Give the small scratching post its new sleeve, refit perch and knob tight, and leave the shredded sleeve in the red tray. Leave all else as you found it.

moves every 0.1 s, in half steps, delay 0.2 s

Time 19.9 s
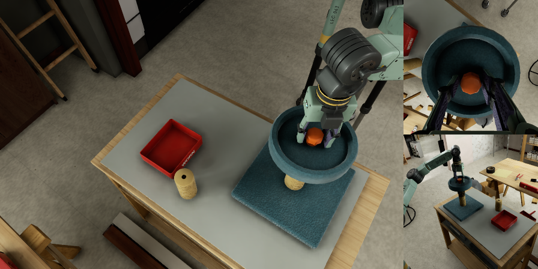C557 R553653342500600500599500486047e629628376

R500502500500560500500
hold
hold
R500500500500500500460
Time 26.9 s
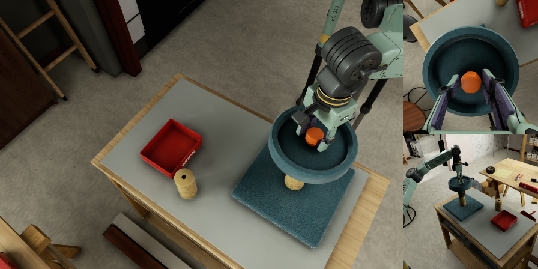C557 R553652341500600500461500592047e629626377

R500500500500608500500
R500500500500608500500
R500502500500606500500
R500500500500608500500e504496503
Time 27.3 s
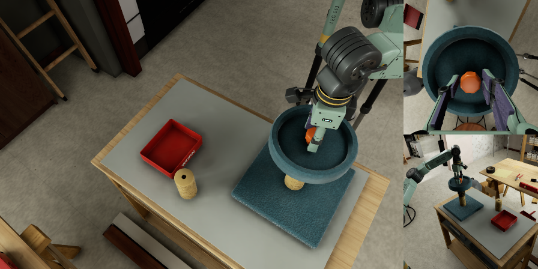C557 R553653342500600500539500592047e628627377

R500500500500608500500e505488505
R500500500500610500500
R500500500500610500500
R500502500500608500500
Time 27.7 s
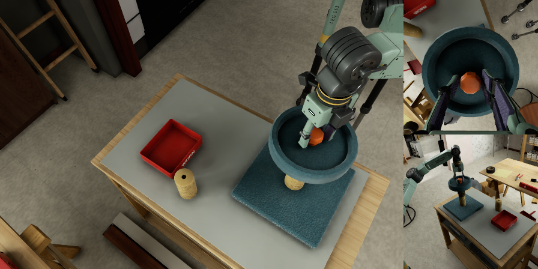C557 R553653342500600500596500527047e629627377

R500500500500606500500e502494502
R500500500500608500500
R500500500500602500500
R500502500500568500500
